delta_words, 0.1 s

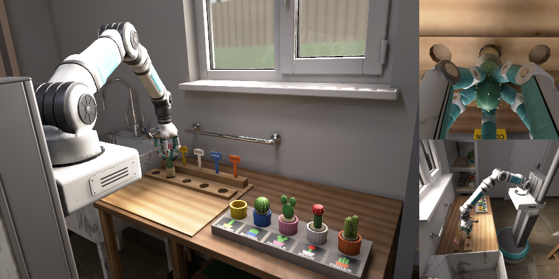R -217 480 1309, 0 100 0, 0 0 100, 24, tips 0 -21 147, 19 -6 147, 11 16 147, -12 16 147, -20 -7 147. Base. Camera 1383, -2 31 95, 100 7 0

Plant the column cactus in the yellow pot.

R right 16 up 33 near 24 tipaway 0 close 15t500506498i493503496m494492496r506493496l508502496 B500500500
